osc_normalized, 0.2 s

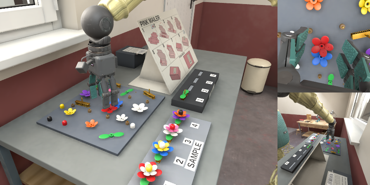R 795 -39 65, 0 0 -100, 74 -68 0, 67. Base. Camera 594 529 404, 13 -87 -48, -99 -16 1

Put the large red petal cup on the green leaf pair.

[-0.020, -0.003, 0.004, 0.001, -0.002, 0.217, -0.20, 0.000, 0.000, 0.000]
